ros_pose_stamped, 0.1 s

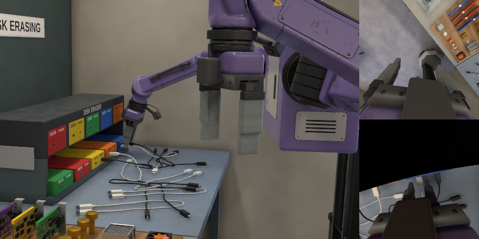R 583 -572 926, 27 -5 -96, -17 -99 0, 28. L 260 520 1160, 0 0 -100, 48 -88 0, 94. Base. Camera 294 1197 1292, 5 -99 -16, -100 -6 2
right_pose: {position: {x: 0.5830, y: -0.5716, z: 0.9258}, orientation: {x: 0.987, y: -0.085, z: 0.139, w: 0.012}}
right_gripper: {position: 0.0278}
left_pose: {position: {x: 0.2599, y: 0.5205, z: 1.1601}, orientation: {x: 0.968, y: 0.249, z: 0.000, w: 0.000}}
left_gripper: {position: 0.0940}
base: {forward: 0.0000, left: 0.0000, turn_left: 0.000}

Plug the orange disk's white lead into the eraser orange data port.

right_pose: {position: {x: 0.5727, y: -0.5450, z: 0.9427}, orientation: {x: 0.965, y: -0.221, z: 0.136, w: 0.032}}
left_pose: {position: {x: 0.2597, y: 0.5208, z: 1.1600}, orientation: {x: 0.968, y: 0.249, z: 0.000, w: 0.001}}
